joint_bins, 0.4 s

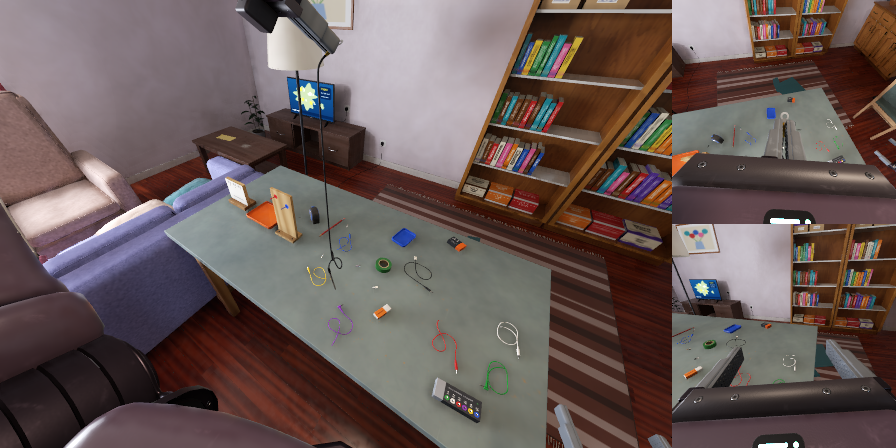R joints -54 -7 38 137 -34 8 -163, 358 -332 1074, 98 8 -16, 9 -99 6, 110. L joints 149 58 -93 97 -79 24 -67, 511 217 1529, 69 -40 -60, -50 -87 0, 4. Torso joints 845. Base. Head 24 42. Camera 130 34 1563, 68 30 -67, 41 -91 0

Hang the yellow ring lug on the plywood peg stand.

128 128 128 128 128 128 128 255 128 128 128 128 128 128 128 0 128 131 142 127 128 128
